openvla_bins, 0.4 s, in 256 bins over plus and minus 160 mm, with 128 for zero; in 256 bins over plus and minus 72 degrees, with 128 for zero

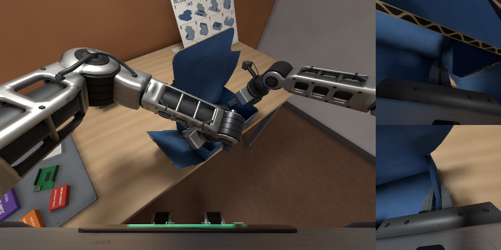R 188 -96 598, -29 20 93, 78 -51 36, 14. L -3 25 512, -46 9 88, -68 61 -41, 2. Base. Head 0 55. Camera 479, 0 -58 -82

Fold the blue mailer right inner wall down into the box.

128 128 128 128 128 128 0 128 128 128 128 128 128 0 128 128 128 128 128
